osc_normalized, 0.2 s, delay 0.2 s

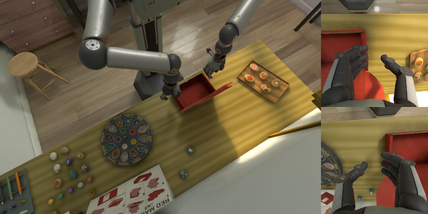R 497 -158 139, 0 0 -100, -1 100 0, 31, tips 0 -25 145, 23 24 147, 0 23 147, -23 24 147. L 488 149 131, 0 7 -100, 9 99 7, 30, tips 0 25 145, 23 -23 147, 0 -23 147, -23 -23 147. Base. Camera 804 -359 976, -31 13 -94, 49 87 -4

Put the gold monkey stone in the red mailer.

[0.001, 0.004, 0.000, 0.000, 0.000, 0.000, 0.51, 0.000, 0.000, 0.000, 0.000, 0.000, 0.000, 0.000, 0.000, 0.000, 0.000, 0.000, 0.000, 0.073, 0.304, -0.035, 0.000, 0.000, 0.000, 0.52, 0.000, 0.000, 0.000, 0.000, 0.000, 0.000, 0.000, 0.000, 0.000, 0.000, 0.000, 0.000, 0.000, 0.000, 0.000]
